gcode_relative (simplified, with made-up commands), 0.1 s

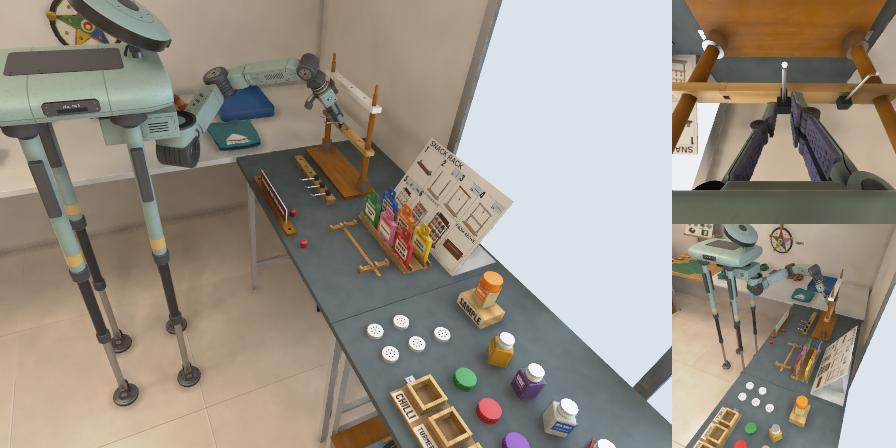R 830 54 1050, 57 -1 -82, 0 100 -1, 17. Base. Camera 86 -1321 1772, 39 68 -62, 90 -43 9

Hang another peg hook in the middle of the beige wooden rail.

G91 G1 X8.4 Y-0.5 Z0.7 A0.0 B0.0 C0.0 S0.2
